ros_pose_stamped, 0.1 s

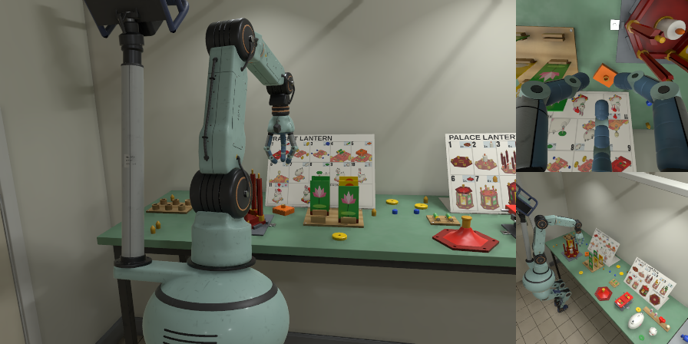R 400 -66 1023, -1 0 -100, 45 89 0, 33, tips 0 -25 147, 21 12 146, -21 12 146. Base. Camera -913 -317 1274, 95 24 -21, 24 -97 -4
pose: {position: {x: 0.4000, y: -0.0661, z: 1.0226}, orientation: {x: -0.233, y: -0.972, z: 0.001, w: 0.003}}
gripper: {position: 0.0333}
thumb: {thumb_x: 0.0000, thumb_y: -0.0252, thumb_z: 0.1465}
index: {index_x: 0.0211, index_y: 0.0120, index_z: 0.1461}
middle: {middle_x: -0.0213, middle_y: 0.0120, middle_z: 0.1462}
base: {forward: 0.0000, left: 0.0000, turn_left: 0.000}

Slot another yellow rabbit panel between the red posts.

pose: {position: {x: 0.3999, y: -0.0657, z: 1.0227}, orientation: {x: -0.233, y: -0.972, z: 0.001, w: 0.003}}
gripper: {position: 0.0336}
thumb: {thumb_x: 0.0000, thumb_y: -0.0250, thumb_z: 0.1465}
index: {index_x: 0.0213, index_y: 0.0120, index_z: 0.1461}
middle: {middle_x: -0.0211, middle_y: 0.0118, middle_z: 0.1462}
base: {forward: 0.0026, left: -0.0329, turn_left: 0.000}
